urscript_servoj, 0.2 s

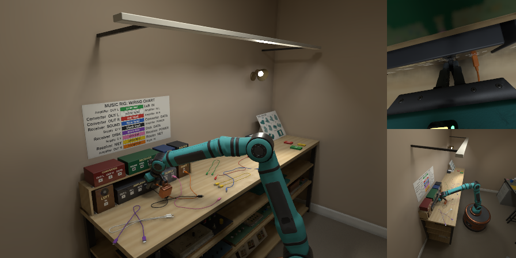R joints -14 16 93 -19 41 -146, 899 163 49, 53 -8 -84, -16 -99 0, 11. Camera -101 1122 733, 55 -80 -24, -82 -57 -1
servoj([-0.2467, 0.2767, 1.6301, -0.3236, 0.7233, -2.5451])
rq_move(230)

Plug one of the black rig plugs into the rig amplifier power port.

servoj([-0.2469, 0.2752, 1.6332, -0.3285, 0.7234, -2.5407])
rq_move(255)
